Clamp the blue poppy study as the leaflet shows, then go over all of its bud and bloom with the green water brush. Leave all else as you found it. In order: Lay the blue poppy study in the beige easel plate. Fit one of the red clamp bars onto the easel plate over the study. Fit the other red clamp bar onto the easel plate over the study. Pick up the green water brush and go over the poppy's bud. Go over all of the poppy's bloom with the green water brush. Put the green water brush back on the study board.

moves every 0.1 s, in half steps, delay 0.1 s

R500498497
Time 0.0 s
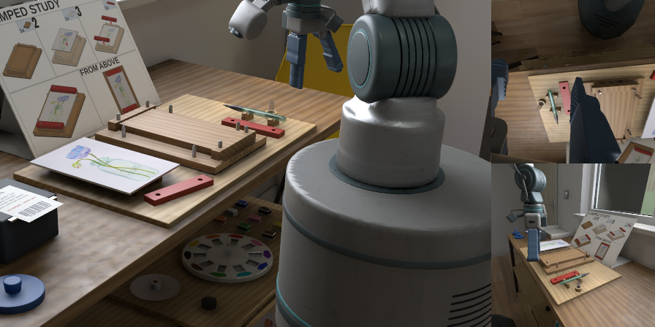C524 R529630642500600501421500439090e544494579

E502509
E506532
E513565
E520599
E525624
E527638
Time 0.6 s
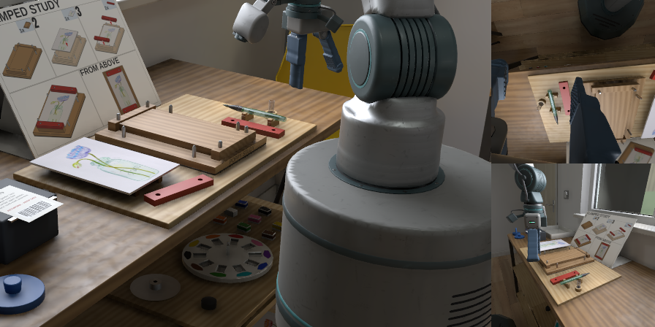C524 R529630642500600501421500439090e544494580

E527637
E524621
E519593
E511557
hold
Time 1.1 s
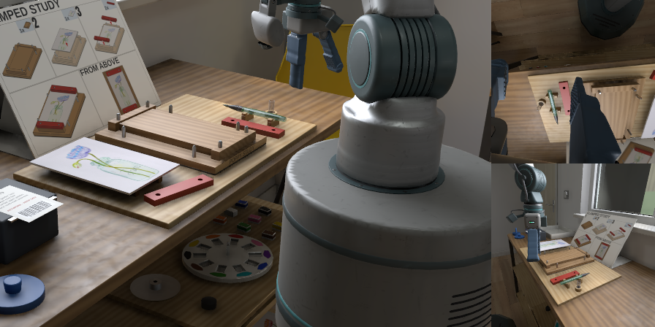C524 R529630642500600501421500439090e544494580

hold
hold
hold
hold
hold
R475500490496496505495
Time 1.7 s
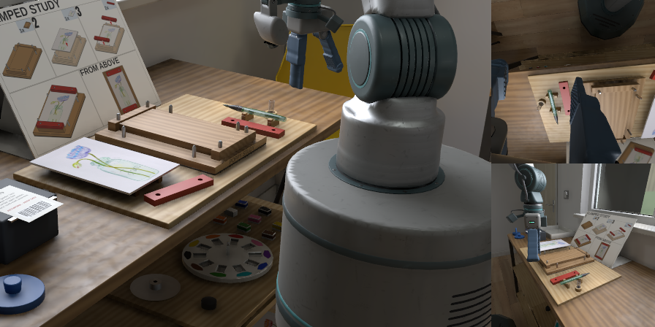C524 R529630642500600501421500439090e544494580

R447504484491492511486
R416508477486488517500
R396510472482486522479
R387510469480486523500
R387510467480486522491
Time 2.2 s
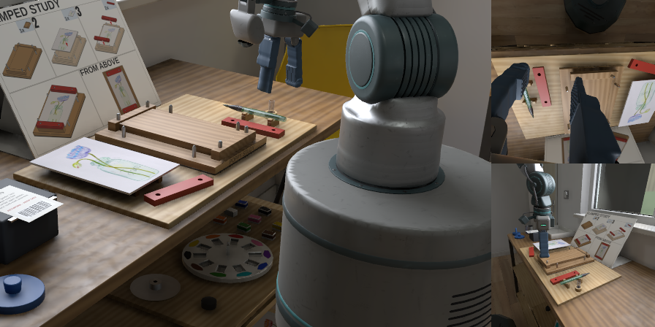C524 R510632637487599489428483433067e539497583

R388508467478484523500
R388508467477484523492
R388510468477486522500
R389510467476486521491
R389508467475484520500
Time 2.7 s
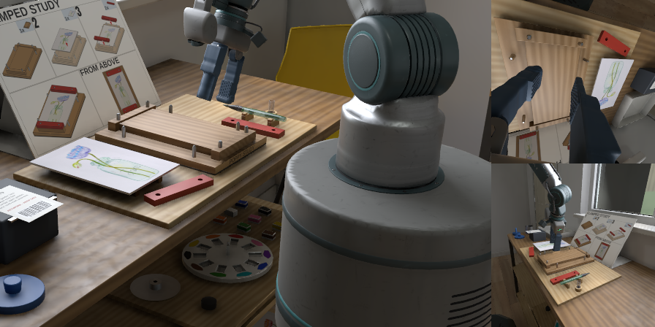C524 R480635629473590467443457430045e527506591

R391508468475484520491
R390508469476486518500
R394512469475488517496
R409524466479488516500
R429536469484492512500
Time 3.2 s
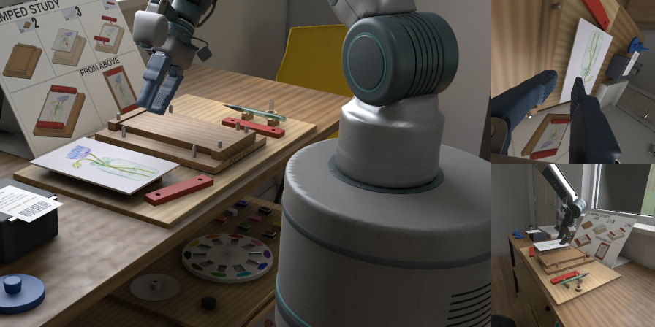C524 R451639621467576444461435435027e512522599

R456538472
R479534480497500504500
R493522488
R499512494
R501504497500500500500
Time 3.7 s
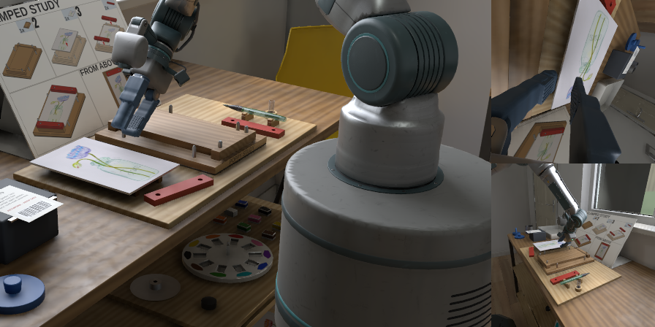C524 R443647616465571439465430438027e504532601

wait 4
R501496497
hold
R501494497
hold
hold
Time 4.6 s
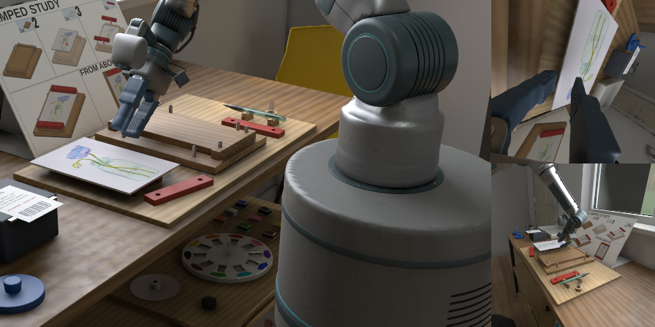C524 R443648615465571439465430438027e504533601

hold
R498514492
R493528483
R490536478
R490534478500502500500
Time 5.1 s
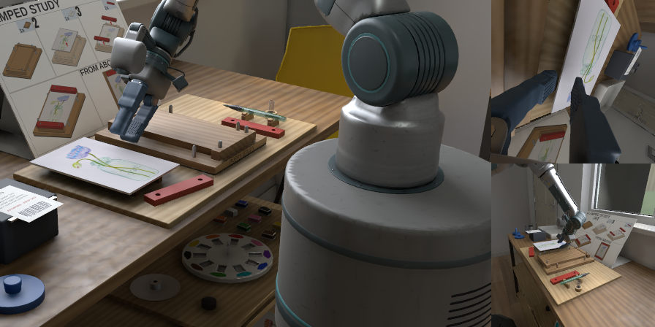C524 R442651614465571439465430438027e502534602

R493520483496502505500
R495504487492502507500
R497496490490500506500
R496496493488500507500
R496496493490500506500
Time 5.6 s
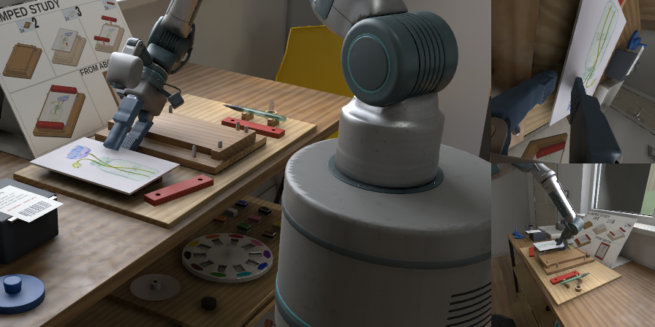C524 R440656610463567436467426442027e500539603

R498496492491500505494
R499488494490500506500
R500484496484500509489
R501480497483500510500
R502482495484500509494
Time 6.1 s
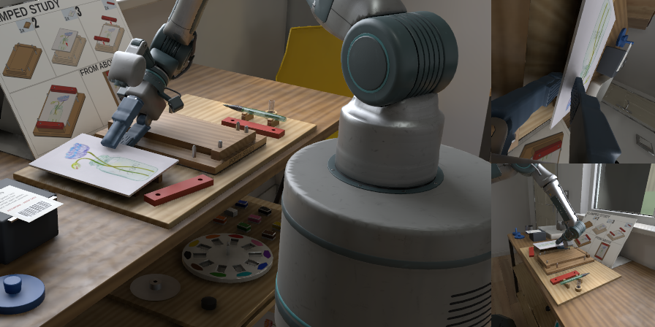C524 R439654609459557429472418451017e501543606

R500480496487500510500
R500480496487500510495
R501480497486500508489
R502484499488500507500
R503488501493500504500
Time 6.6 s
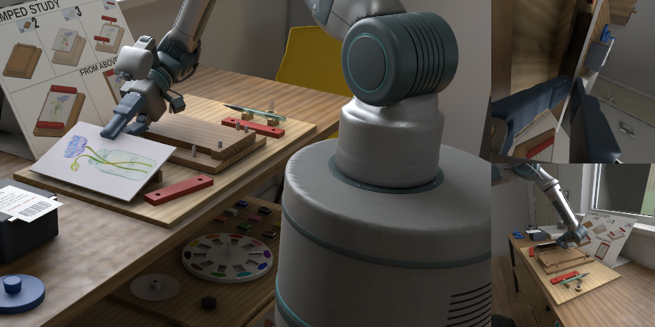C524 R438649607455543422479410463004e502548608

R503492501
R501492497500500500500
hold
hold
hold
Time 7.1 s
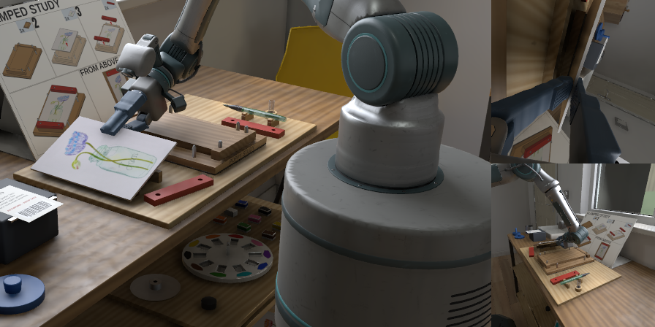C524 R439647608454539420481408466003e502548609

R502482499502500499500
R502466499505500497500
R503454498503500498500
R506452499498500501500
R512456500491500505500
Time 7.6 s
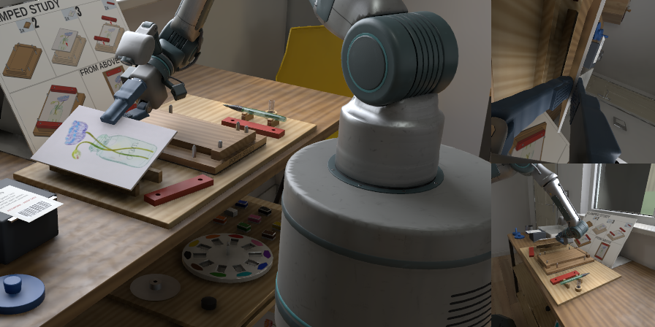C524 R439641608454541421480409464003e503543607

R514460501488502507500
R513470499488502507500
R511478498491500505500
R506486499495500503500
R503492498497500502500
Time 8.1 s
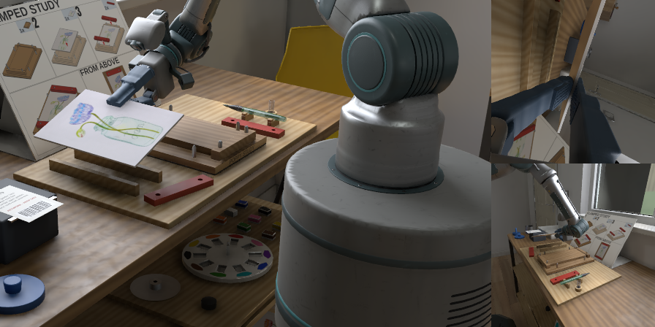C524 R442633608452533419484405472003e506540608

hold
R501496497
hold
hold
B500499500
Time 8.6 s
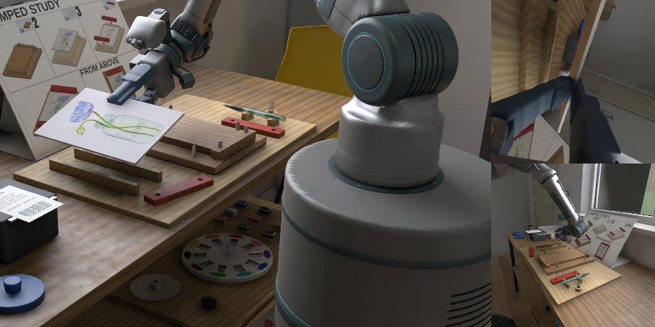C524 R442632608452531418484405473003e506540608

B502493500
B506482500
B511468500
B515457500
B518448499
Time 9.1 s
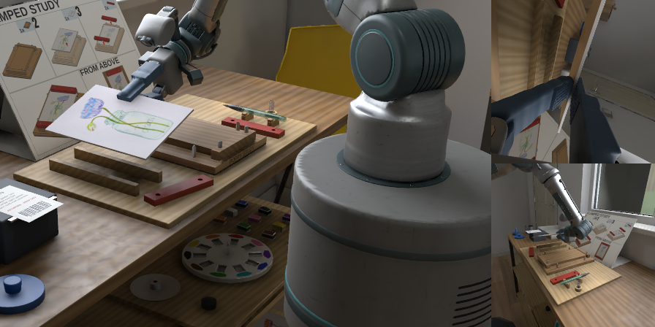C524 R447632616452532418484405473003e511540614

B519443499
B520441499
B519443500
B518447500
B515455499
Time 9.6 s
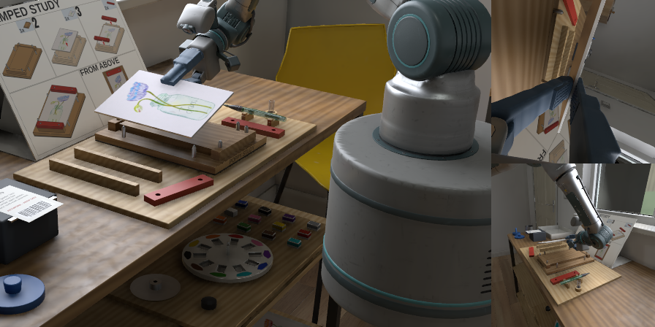C524 R465632643452531418484405473003e528540640

B511466499
B507479500
hold
hold
hold
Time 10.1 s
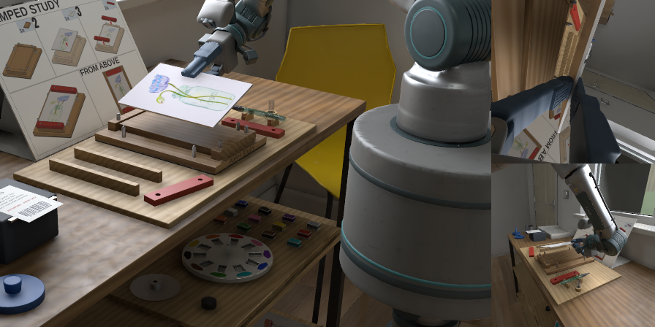C524 R473632654451531418484405473003e537540654

hold
hold
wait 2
R501498497
R501502497
R501506497
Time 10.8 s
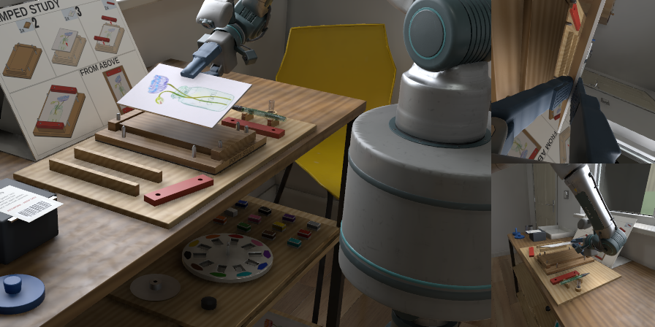C524 R473632654451531418484405473003e537540654

R498508497
R498508497
R498508497502500499500
R501508497
R501508497
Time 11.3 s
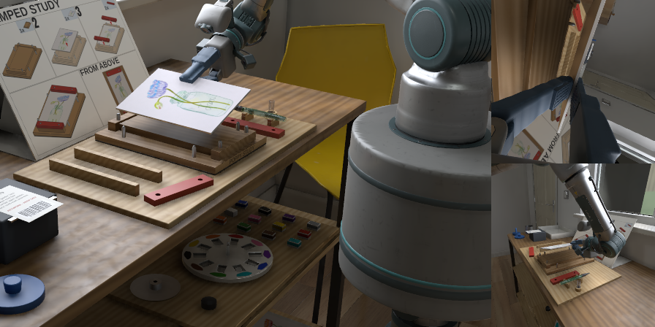C524 R472635654452532418484405472003e536542654

R501508497
R498508497
R498508497
R498508497
R501508497502500499500
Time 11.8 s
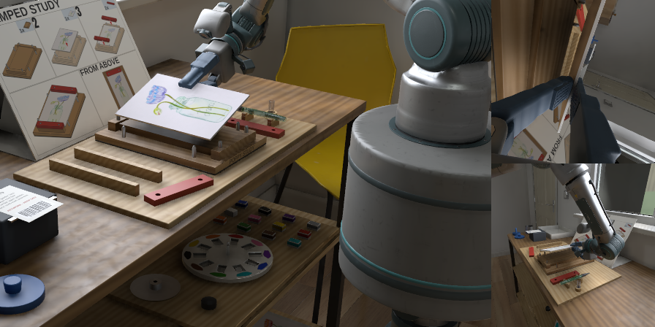C524 R472638653452532419484405472003e535544654

R501508497
R500506496
R498506497
R499508498
R501508497
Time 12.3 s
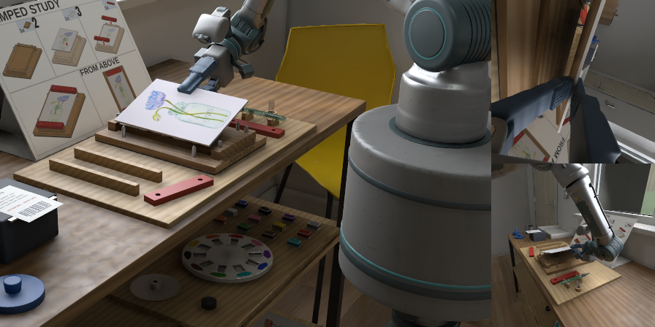C524 R471641653452533419483406471003e535545655

R501508497
R502508499
R502508499
R502508499
R501506497
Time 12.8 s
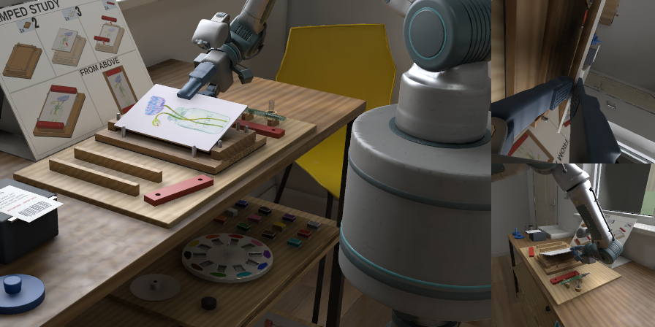C524 R471644653452533419483406471003e534548655

hold
hold
R502498499500500500510
R502498499500500500508
hold
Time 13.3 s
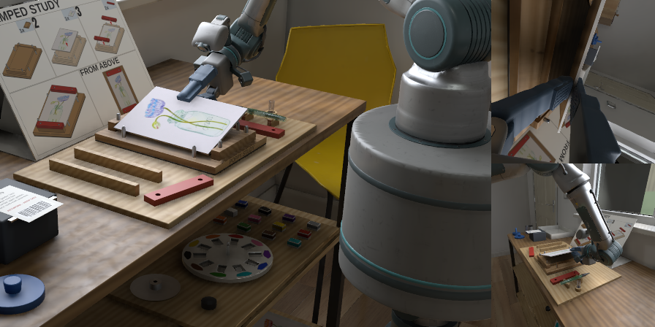C524 R471645653452533419484406471003e534549656

hold
R501496497500500500508
R502498499
R502498499502500499517
R502500499
R502500499500500500509
